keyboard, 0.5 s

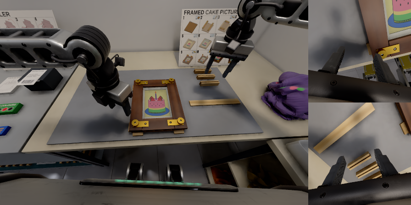R 256 263 356, 0 100 0, -94 0 34, 60. L -121 303 202, 0 100 0, 89 0 -45, 60. Base. Head 2 53. Camera 407, 0 80 60, 100 0 0

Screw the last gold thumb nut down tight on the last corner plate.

L> a71 r24 w44 q18
